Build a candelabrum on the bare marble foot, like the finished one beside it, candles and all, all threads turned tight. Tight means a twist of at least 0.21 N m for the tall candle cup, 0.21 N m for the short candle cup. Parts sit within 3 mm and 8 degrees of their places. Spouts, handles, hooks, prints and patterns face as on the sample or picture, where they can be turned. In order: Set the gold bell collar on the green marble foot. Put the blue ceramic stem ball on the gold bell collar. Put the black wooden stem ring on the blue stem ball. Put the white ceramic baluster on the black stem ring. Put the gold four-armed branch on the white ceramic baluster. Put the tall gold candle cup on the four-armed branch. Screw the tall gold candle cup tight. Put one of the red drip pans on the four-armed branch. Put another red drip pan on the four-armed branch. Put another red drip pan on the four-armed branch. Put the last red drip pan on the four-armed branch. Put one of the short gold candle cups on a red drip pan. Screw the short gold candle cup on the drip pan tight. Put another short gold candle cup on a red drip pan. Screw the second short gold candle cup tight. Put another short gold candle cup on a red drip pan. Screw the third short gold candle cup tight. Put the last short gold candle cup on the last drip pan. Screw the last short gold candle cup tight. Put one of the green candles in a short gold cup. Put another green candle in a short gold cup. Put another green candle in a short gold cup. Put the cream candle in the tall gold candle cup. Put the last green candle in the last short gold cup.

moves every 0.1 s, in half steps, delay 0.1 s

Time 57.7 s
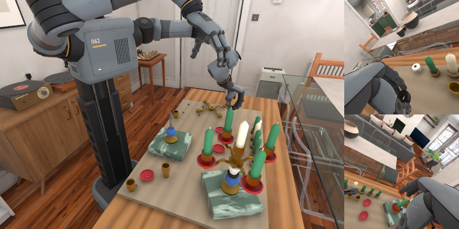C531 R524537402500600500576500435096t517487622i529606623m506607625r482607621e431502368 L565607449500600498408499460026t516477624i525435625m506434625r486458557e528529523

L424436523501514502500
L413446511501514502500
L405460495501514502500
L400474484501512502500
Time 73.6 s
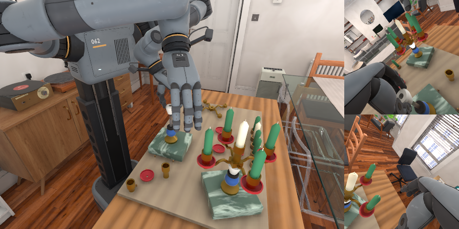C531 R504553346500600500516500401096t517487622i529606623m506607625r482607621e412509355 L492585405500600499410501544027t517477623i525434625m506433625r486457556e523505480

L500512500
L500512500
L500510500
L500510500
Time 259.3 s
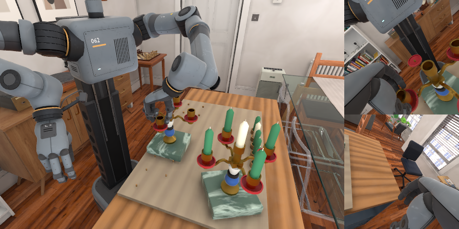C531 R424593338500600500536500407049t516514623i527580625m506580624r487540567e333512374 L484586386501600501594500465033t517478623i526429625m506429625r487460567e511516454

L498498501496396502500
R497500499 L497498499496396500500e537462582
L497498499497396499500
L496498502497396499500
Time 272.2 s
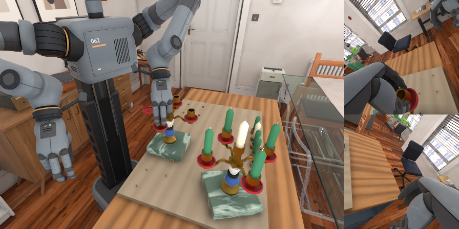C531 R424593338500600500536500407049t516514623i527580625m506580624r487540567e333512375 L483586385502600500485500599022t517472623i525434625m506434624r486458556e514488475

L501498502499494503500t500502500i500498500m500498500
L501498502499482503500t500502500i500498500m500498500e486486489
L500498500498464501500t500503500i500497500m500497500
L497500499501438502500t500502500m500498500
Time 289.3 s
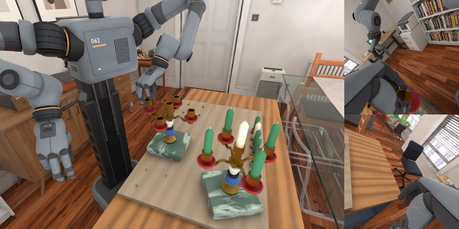C531 R424593338500600500536500407049t516514623i527580625m506580624r487540567e332512375 L469583414500600500565500576021t517473623i525435625m506436624r486457557e520490498

L503508496
L500508496
L499508498
L498510501
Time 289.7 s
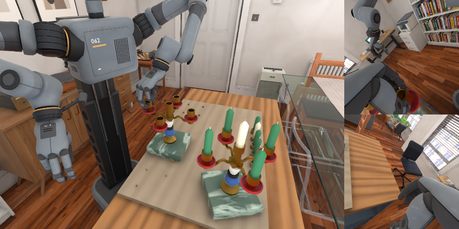C531 R424593338500600500536500407049t516514623i527580625m506580624r487540567e332512375 L470585413498600503566499576021t517473623i525435625m506436624r486457557e521491496

L499508503
Lt502481495
L500500500t502480494i499511496
hold
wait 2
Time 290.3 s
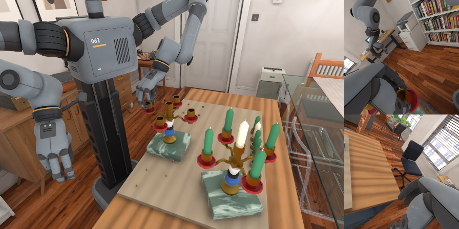C531 R424593338500600500536500407049t516514623i527580625m506580624r487540567e332512375 L470585413498600502565499576021t517474623i525436625m506437624r486457557e521492496

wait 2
L500500500500516500500t502483495i499510497m500506498
L500500500500534500500t501486497i499508498m500504499
L500500500500550500500t501488497i500507498m500503499
L500500500500564500500t501490498
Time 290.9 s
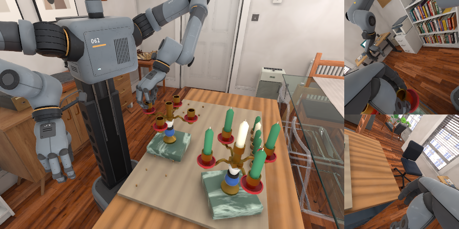C531 R424593338500600500536500407049t516514623i527580625m506580624r487540567e332512375 L470585413499600503574499567021t517474623i525436625m506437624r486457557e523495495

L500502500502584499500t501491498i500506498m500502499
L500502500501600497500t501492498
L500502500501606497500t501493499
L501500502502606499500t500492498
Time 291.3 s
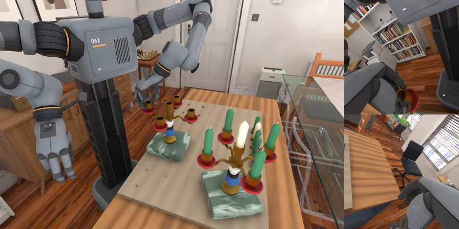C531 R424593338500600500536500407049t516514623i527580625m506580624r487540567e332512375 L470585413501600502599499512022t517474623i525435625m506436624r486457557e525505485

L501500502502608499500t500490498e466508412
L501502502501608497500i500507498m500503499
L502500499501608497500t501489497
L502500499501608497500
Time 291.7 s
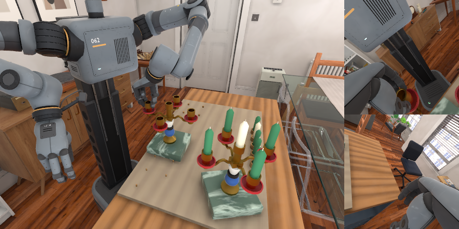C531 R424593338500600500536500407049t516514623i527580625m506580624r487540567e333512375 L470585413502600501577499436022t517474623i525435624m506436624r486457557e519507467

L502502499501608497500
L502500499500606496500i499508498m500504499e452476455
L502500499498606496500
L502502499499608498500t500488497i499509497m500505498
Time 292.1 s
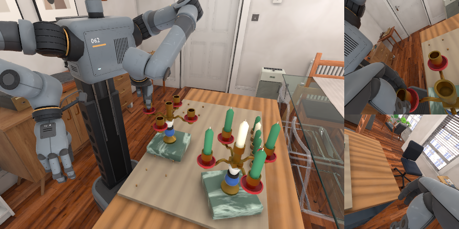C531 R424593338500600500536500407049t516514623i527580625m506580624r487540567e333512375 L470585413502600499506499400022t517473623i525435625m506436624r486457557e509505455

L502500499499608498500
L502500499499608498500m500505499e477460498
L501500497499608498500
L501500497499600498500
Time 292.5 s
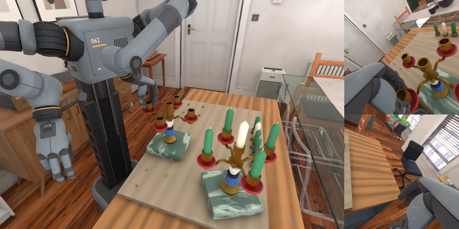C531 R424593338500600500536500407049t516514623i527580625m506580624r487540567e332512375 L470586413501600498432499427021t516473623i525435624m506436624r486457557e503499452

L499500498499562498500
L500500500499522498500
L501500497
hold
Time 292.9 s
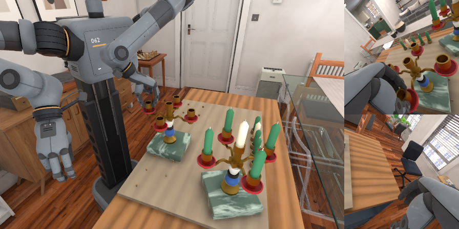C531 R424593338500600500536500407049t516514623i527580625m506580624r487540567e333512375 L470586413500600497405499467021t516473623i525435624m506436624r486457557e502494455

Lt502491499i500506499m500504499
L500500500t501497500i500502500m500502500
Lt500501500i500499500m500499500
L500500500500498500500
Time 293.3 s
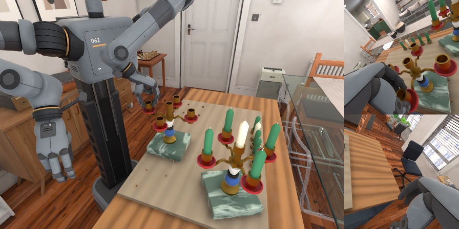C531 R424593338500600500536500407049t516514623i527580625m506580624r487540567e333512375 L470585413501600497405500468023t516474624i525435625m506435625r486457557e502494455

L500500500500492500500t500502499i500498499m500498499
L500500500500478500500t500502500i500498500m500498500
L500500500501458502500t500504500i500496500m500496500
L501500502501430502500t500502500i500497500
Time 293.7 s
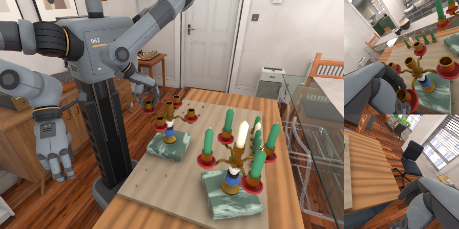C531 R424593338500600500536500407049t516514623i527580625m506580624r487540567e332512375 L470585413501600497410499456027t516476623i525432624m506433625r486457557e502495454

L503500501501406502500m500496500r500501502
L502498499502396504500i500499500r500502505e514532497
L500498500502394504500t501500500i500499500r500503507
L501500502502394504500r500502507
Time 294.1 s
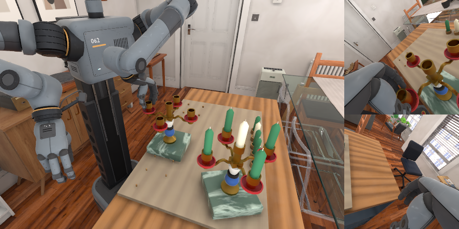C531 R424593338500600500536500407049t516514623i527580625m506580624r487540567e332512375 L470585413501600499460500408032t516478623i526430624m506429625r487458560e504501452

L502500504499394503500
L502500504498394501500r500500503
L501500502498394501500e544510552
L499500503499394503500
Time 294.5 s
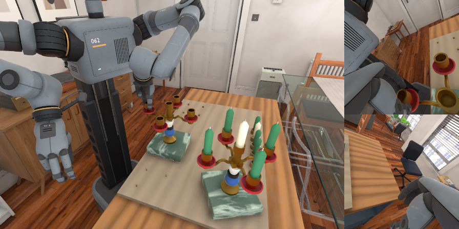C531 R424593338500600500536500407049t516514623i527580625m506580624r487540567e332512375 L470585413501600500539500408033t517478623i526429624m506428625r487460566e512507458

L499500503499394503500
L498500501498394501500
L498500501498394501500e533484586
L499498503498394501500
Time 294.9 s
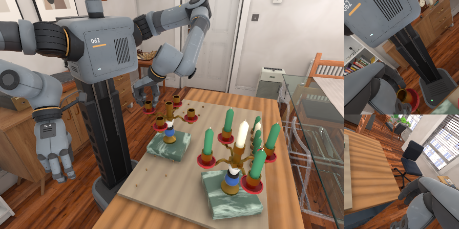C531 R424593338500600500536500407049t516514623i527580625m506580624r487540567e332512375 L470585413500600501594500465033t517478623i526429624m506428625r487460566e522508473

L498498501496394502500
L498498501496394500500
L498500501497394499500
L497498499498398501500
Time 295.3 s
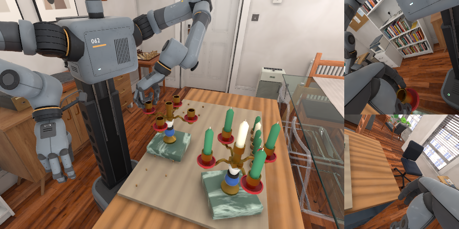C531 R424593338500600500536500407049t516514623i527580625m506580624r487540567e332513375 L470585413501600501590499544033t517478623i526429624m506428625r487460566e525502491

L495498498498406501500
L496498500498438501500
L498498501498476501500
hold
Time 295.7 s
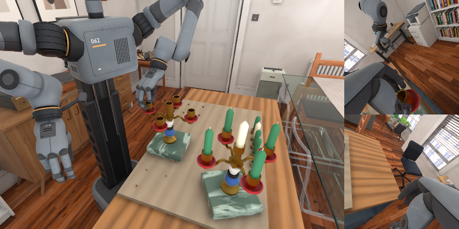C531 R424593338500600500536500407049t516514623i527580625m506580624r487540567e332513375 L469585413500600500552500586033t517478623i526429624m506428625r487460566e518486495

hold
hold
hold
hold
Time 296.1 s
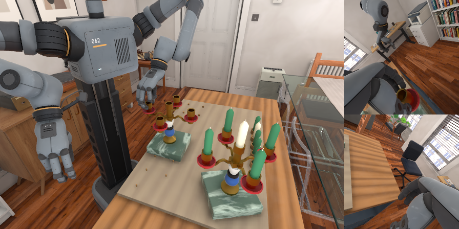C531 R424593338500600500536500407049t516514623i527580625m506580624r487540567e332513375 L470585413500600500552500586033t517478623i526429624m506428625r487460566e517485495

L495500498
L497500499
hold
Lt500500501
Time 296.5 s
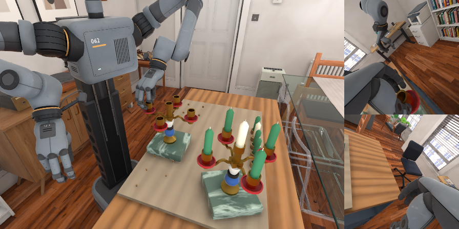C531 R424593338500600500536500407049t516514623i527580625m506580624r487540567e332513375 L469585413500600500552500586033t517478623i526429624m506428625r487460566e517485495

hold
L500500500t500497500i500503500m500505500
L503502501499502498500t500494500
L503502501499510498500i500503501m500505500
L503502501500526500500t500500499i500503501m500503500
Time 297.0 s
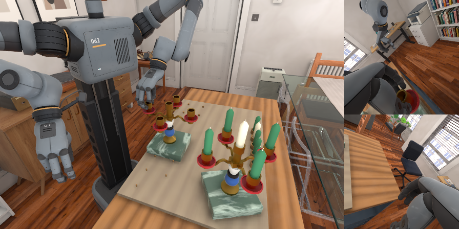C531 R424593338500600500536500407049t516514623i527580625m506580624r487540567e332513375 L469585413500600500552500585029t517477624i526431624m506432625r487460566e517485495

L502502499500550500500t500497499i500499500m500501499
L502502499502578499500t501490498i500503499m500504499r500500499
L503500501502598499500t502481495i500507497m500508497r500500497e525568465
L500500500502606499500t502473491i499512496m500512495
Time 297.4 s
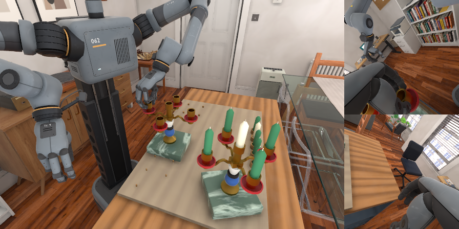C531 R424593338500600500536500407049t516514623i527580625m506580624r487540567e332513375 L470585413501600500580499560024t517474623i525433625m506434624r487460566e524498496

L497500499502608499500t502476492r500500497
L498500501502608499500t501477492i499512497m500513495r500500497
L498500501502606499500i499511497
L499500503502606499500t501479493i499510497m500512495r500500497
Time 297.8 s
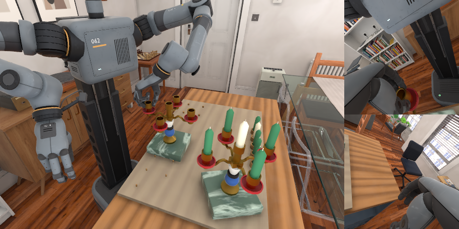C531 R424593338500600500536500407049t516514623i527580625m506580624r487540567e332513375 L470585413500600500599500484021t517471623i525434624m506435624r487460562e524507481

L499500503501608497500t501480494i499509498m500511496r500500497
L499500503501608497500t502482495i499508498m500510496e454494423
L499500503501606497500t502484495i500507498m500509496r500499498
L499500503500608496500t501485496i500506498m500508497r500499498
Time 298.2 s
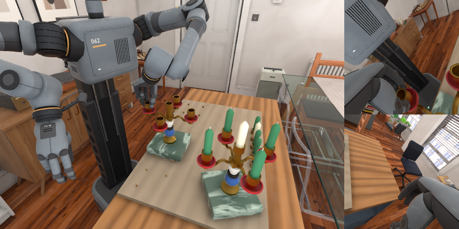C531 R424593338500600500536500407049t516514623i527580625m506580624r487540567e332512375 L470585413499600500557500418021t517472623i525434624m506435624r487460559e517509463

L501500502500608496500t501487497i500505499m500507498
L501500502500608496500r500499499e455470465
L501500502500608496500t501486496
L501500502501608497500
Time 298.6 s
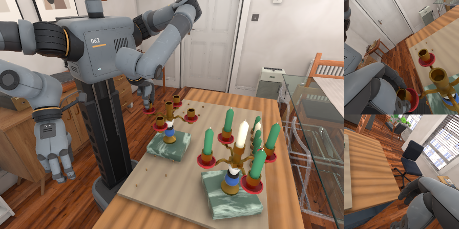C531 R424594338500600500536500407049t516514623i527580625m506580624r487540567e332512375 L470585413499600500479499402021t517472623i525434624m506435624r487459557e507505454

L501500502501606497500t501487497i500504499m500506498r500499499
L501500502499606498500t500488497
L503500501499590498500
L503500501501548497500
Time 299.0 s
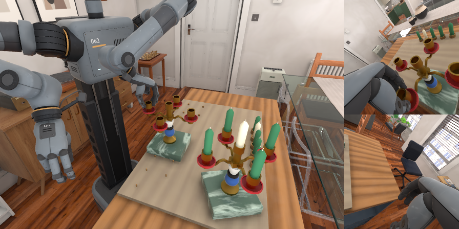C531 R424593338500600500536500407049t516514623i527580625m506580624r487540567e332513375 L470585413500600500415500448022t517472623i525434624m506435624r486457556e503498453

L503500501502514499500
hold
L503500501
L501500502t500493498i500502499m500504498
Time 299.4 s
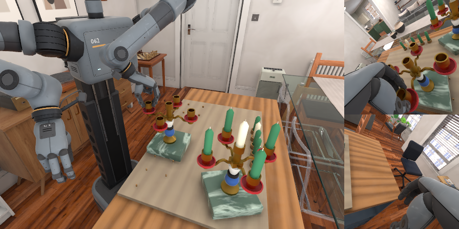C531 R424593338500600500536500407049t516514623i527580625m506580624r487540567e332513375 L470585413500600500405500469022t517473623i525434624m506435624r486457556e503496455

L500498500t500499500i500501500m500501500e492492497
L500498500499496498500t500501500i500499500m500499500e492492497
L498498501499496498500t500501500i500498500m500498500
L498500501500490500500t500502500i500497500m500498500
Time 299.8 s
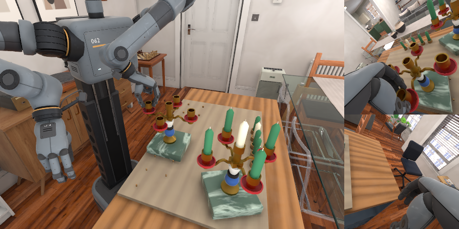C531 R424593338500600500536500407049t516514623i527580625m506580624r487540567e332513375 L470585413501600500405501467024t517474624i525433625m506434625r486457556e502495454

L500500500499472503500t500502500i500497500m500497500
L500500500499448503500t500503500i500497500m500497500
L503500501500422500500m500496500r500501503
L503500501500402500500r500502506
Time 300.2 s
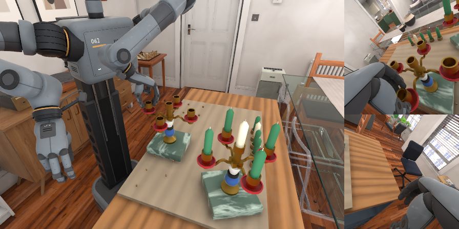C531 R424593338500600500536500407049t516514623i527580625m506580624r487540567e332513375 L470585413500600500415500448029t517476623i526430624m506431625r486457556e503497453

L501502502499394503500r500503507
L501502502499394503500r500502506
L503500501498394501500r500500505e531522522
L503500501498394501500
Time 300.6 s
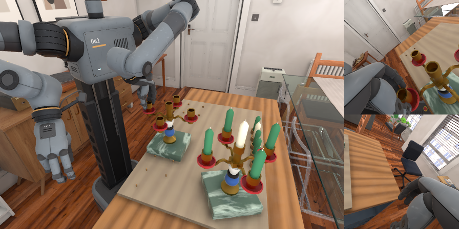C531 R424593338500600500536500407049t516514623i527580625m506580624r487540567e332513375 L470585413500600500476500403033t517478623i526429624m506428625r487460563e507505453

L501500502498394501500
L499500503499394503500r500500501
L501500502499394503500
L501500502498394501500e544498577
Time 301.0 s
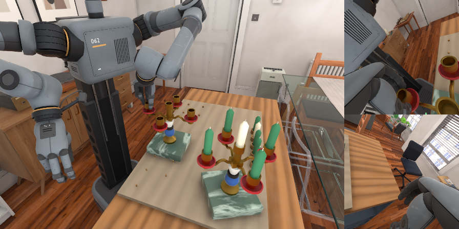C531 R424593338500600500536500407049t516514623i527580625m506580624r487540567e332513375 L470585413500600500553500415033t517478623i526429624m506428625r487459566e516509462

L499500503498394501500
L499498503496394502500
L498498501496394502500
L498500501498394501500e514472585
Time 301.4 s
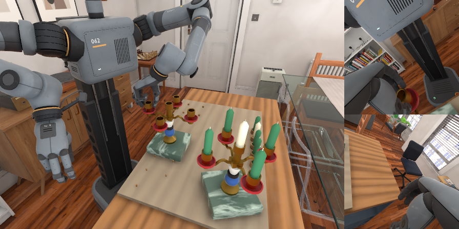C531 R424593338500600500536500407049t516514623i527580625m506580624r487540567e332513375 L470585413501600500598499480033t517478623i526429624m506428625r487460566e524508480

L498500501498394501500
L497498499496396502500
L497498499496402500500
L497498499497414499500
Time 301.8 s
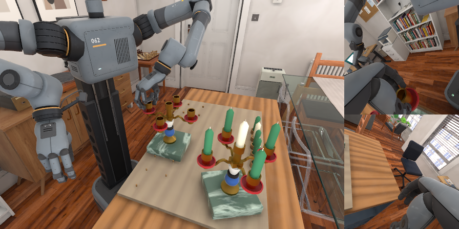C531 R424593338500600500536500407049t516514623i527580625m506580624r487540567e332512375 L470586413500600501582499557033t517478623i526429624m506428625r487460567e525500495

L497498499498446501500
L497498499
hold
hold
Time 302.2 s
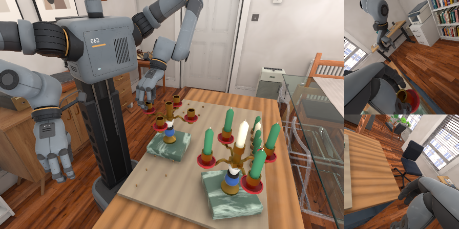C531 R424593338500600500536500407049t516514623i527580625m506580624r487540567e332512375 L469585413500600500551500586033t517478623i526429624m506428625r487460567e518486495

hold
hold
L498500501500502500500t500495500i500504500m500505500
L498502501500506500500
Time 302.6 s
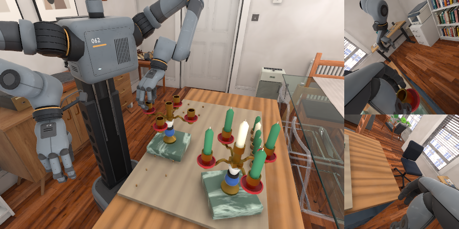C531 R424593338500600500536500407049t516514623i527580625m506580624r487540567e332512375 L470585413500600500552500586033t517478623i526429624m506428625r487460567e518486495

L501502502500522500500i500504500m500505500
L503500501500542500500t500499500i500499500m500501500
L503502501502570499500t501492498i500502499m500503498r500500499e537578497
L502502499502594499500t502483495i499507498m500507497r500500497
